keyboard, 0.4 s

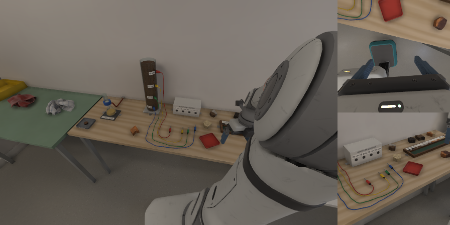R 303 482 347, 0 100 1, 99 0 11, 110. Camera 755, 0 67 74, 100 0 0

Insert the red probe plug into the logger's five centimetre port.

> a56 f31 w54 i4 e3
